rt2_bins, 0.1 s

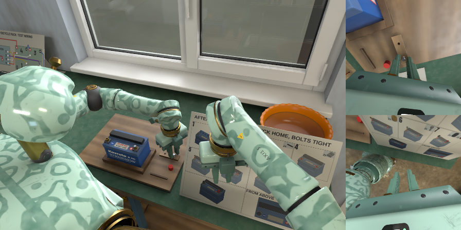R 402 -263 228, 0 -1 -100, 63 -77 1, 21. L 512 -7 47, 0 0 -100, 96 -27 1, 18. Base. Camera 56 -415 772, 57 49 -66, 60 -80 -8

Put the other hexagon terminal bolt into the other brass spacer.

0 128 128 128 128 128 128 206 128 128 128 129 128 128 254 128 128 128
